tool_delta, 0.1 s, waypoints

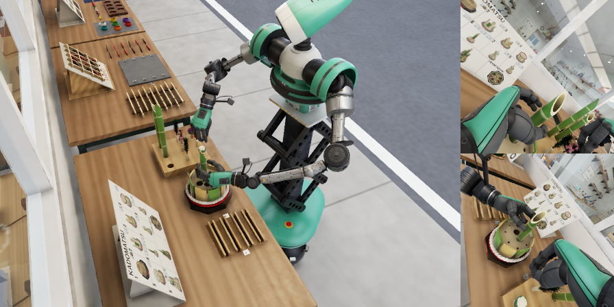R -113 1036 1230, 0 100 0, -44 0 -90, 0, tips 15 41 123, 24 50 126, 6 50 125, -10 41 60, -21 40 55. L -108 1057 1088, -61 6 79, 79 1 61, 37, tips 16 -21 124, 24 -73 125, 7 -72 125, -10 -40 66, -22 -40 58. Base. Camera 1241, 0 67 74, 100 0 0

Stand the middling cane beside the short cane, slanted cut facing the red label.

R490498493499500499518t500485501i502516501m501517501r500499503l501499503 L504499480500500500499t500500500i500501500m500501500r500500500l500501501 B500500500
